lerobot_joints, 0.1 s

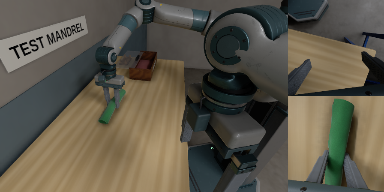R joints 103 24 -123 84 -74 64 -10, 682 -161 25, 0 0 -100, 89 -45 0, 37. L joints 97 59 -79 120 -78 103 -117, 498 316 209, 0 0 -100, 0 100 0, 128. Torso joints 697. Base. Camera 654 478 519, -17 -80 -58, -98 20 0
{"right_j1.pos": 102.7, "right_j2.pos": 24.1, "right_j3.pos": -122.8, "right_j4.pos": 84.1, "right_j5.pos": -74.2, "right_j6.pos": 64.4, "right_j7.pos": -10.1, "right_grip.pos": 29, "left_j1.pos": 97.5, "left_j2.pos": 59.3, "left_j3.pos": -79.5, "left_j4.pos": 120.4, "left_j5.pos": -78.1, "left_j6.pos": 102.6, "left_j7.pos": -117.3, "left_grip.pos": 100, "t1.pos": 697.4, "forward.pos": 0.0, "left.pos": 0.0, "turn_left.pos": 0.0}

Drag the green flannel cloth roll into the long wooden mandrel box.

{"right_j1.pos": 108.0, "right_j2.pos": 26.4, "right_j3.pos": -120.9, "right_j4.pos": 86.8, "right_j5.pos": -71.7, "right_j6.pos": 69.0, "right_j7.pos": -10.5, "right_grip.pos": 21, "left_j1.pos": 97.5, "left_j2.pos": 59.4, "left_j3.pos": -79.4, "left_j4.pos": 120.7, "left_j5.pos": -78.0, "left_j6.pos": 102.5, "left_j7.pos": -117.1, "left_grip.pos": 100, "t1.pos": 698.0, "forward.pos": 0.0, "left.pos": -0.1, "turn_left.pos": 0.0}
